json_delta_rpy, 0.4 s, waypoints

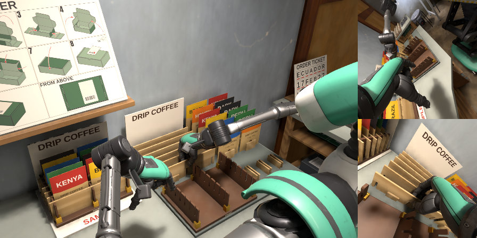R 556 45 77, 13 -1 -99, 99 -1 13, 9, tips 15 35 124, 24 59 126, 6 58 125, -10 40 66, -21 40 59. L 384 284 184, 17 -1 -98, 1 100 -1, 72, tips 15 12 123, 15 -105 124, 6 -44 75, -10 -40 66, -21 -39 59. Base. Camera -143 596 784, 69 -50 -52, -58 -81 2

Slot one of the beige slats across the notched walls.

{"right": {"position": {"x": 0.2, "y": -0.2, "z": -0.8}, "rotation": {"roll": 0.0, "pitch": 0.1, "yaw": 0.0}, "grip": 0.00, "thumb": {"thumb_x": 0.0, "thumb_y": 5.0, "thumb_z": 0.0}, "index": {"index_x": 0.0, "index_y": -7.0, "index_z": -1.0}, "middle": {"middle_x": 0.1, "middle_y": -5.0, "middle_z": -0.1}, "ring": {"ring_x": -0.1, "ring_y": 0.2, "ring_z": -0.2}, "little": {"little_x": 0.3, "little_y": 0.0, "little_z": -0.1}}, "left": {"position": {"x": 0.2, "y": 0.1, "z": -0.1}, "thumb": {"thumb_x": 0.0, "thumb_y": 0.3, "thumb_z": 0.3}, "index": {"index_x": -0.1, "index_y": -0.1, "index_z": 0.0}, "middle": {"middle_x": 0.0, "middle_y": 0.0, "middle_z": -0.1}, "ring": {"ring_x": -0.1, "ring_y": -0.2, "ring_z": -0.7}, "little": {"little_x": 0.3, "little_y": 0.0, "little_z": 0.0}}, "base": {"forward": 0.1, "left": 0.0, "turn_left": 0.0}}
